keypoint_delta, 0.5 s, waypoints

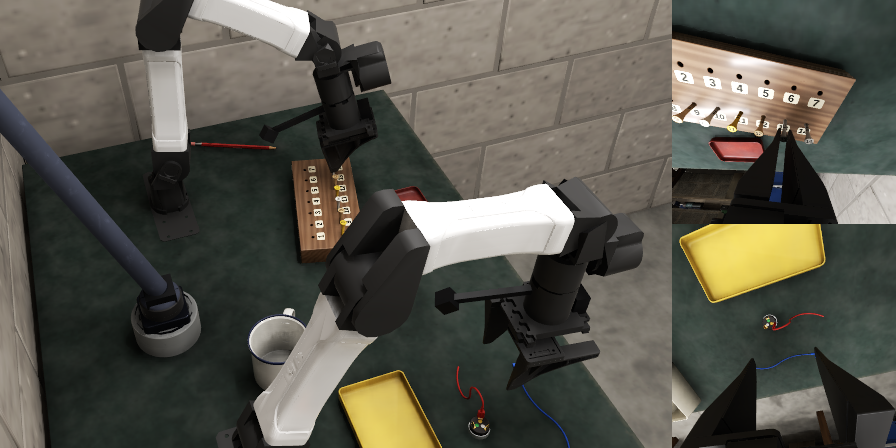R 211 825 619, -5 100 -3, -25 2 97, 75. L -11 879 1093, 24 97 2, -10 1 99, 10. Camera 1742, 0 68 73, 100 0 0

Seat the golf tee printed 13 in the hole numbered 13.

R500500500 L500503500498500512501500488
